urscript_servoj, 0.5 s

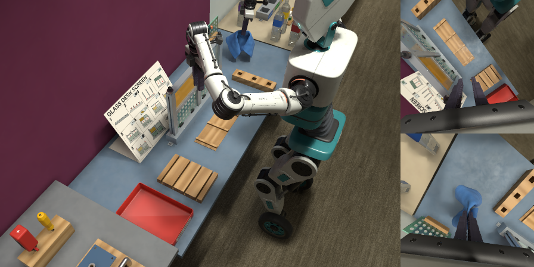R joints 105 57 -115 78 -81 74 -9, 544 -418 912, 11 1 -99, -45 89 -4, 5. L joints 121 53 -95 95 111 -108 -75, 439 290 1120, 0 0 -100, -87 50 0, 26. Torso joints 352. Base. Camera -98 1227 2108, 32 -56 -77, -87 -49 -1
servoj([1.8357, 1.0005, -2.0039, 1.3565, -1.4068, 1.2948, -0.1534]) # right
rq_move(246) # right
servoj([2.1157, 0.9222, -1.6627, 1.6593, 1.9369, -1.8795, -1.3161]) # left
rq_move(203) # left
set_torso([0.352])
set_base([0.000, 0.000, 0.0000])

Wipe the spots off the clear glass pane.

servoj([1.9261, 1.1994, -2.0332, 2.0327, -1.7482, 1.1149, 0.5399]) # right
rq_move(255) # right
servoj([2.1146, 0.9236, -1.6632, 1.6615, 1.9352, -1.8776, -1.3161]) # left
